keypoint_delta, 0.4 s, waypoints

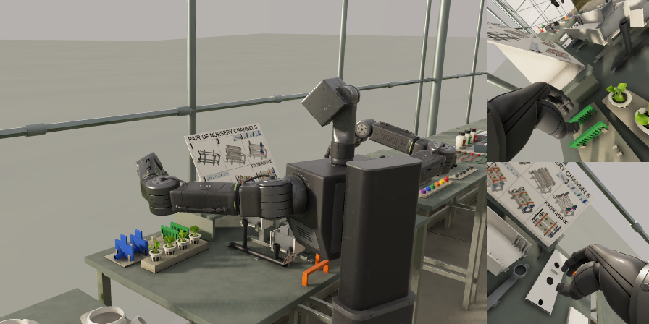R 365 491 1962, -11 99 9, -76 -14 63, 20, tips 12 23 105, 20 56 105, 5 56 105, -8 34 55, -18 33 49. L -226 600 1704, 1 100 0, -66 0 -75, 22, tips 13 -22 105, 20 -57 106, 6 -56 105, -8 -33 56, -18 -33 50. Base. Camera 1545, 0 24 97, 100 -2 0

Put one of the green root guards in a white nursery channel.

R500500500497499503504501497t500500500i500500500m500500500r500500499l500500500 L481579505494500497500501503t500500500i500500500m500500500r500500500l500500500 B500500500
